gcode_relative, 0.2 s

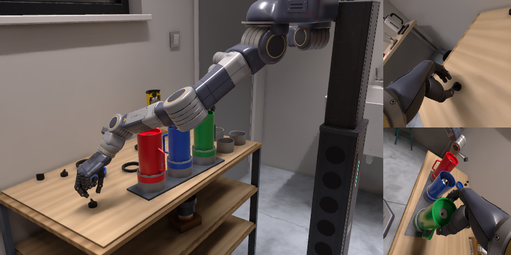R 419 16 228, 1 1 -100, 31 95 1, 79, tips 13 -2 124, 24 92 126, 5 92 124, -10 42 56, -22 41 51. L 520 520 68, 0 0 -100, -42 -91 0, 24, tips 15 -27 124, 24 -66 125, 6 -66 126, -10 -40 66, -21 -39 60. Base. Camera -345 1141 615, 56 -77 -31, -81 -59 -1

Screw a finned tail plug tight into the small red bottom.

T1 G91 G1 X-0.6 Y0.4 Z-0.3 A0.0 B0.0 C-12.1 S63.9
T2 G91 G1 X0.2 Y0.4 Z-0.3
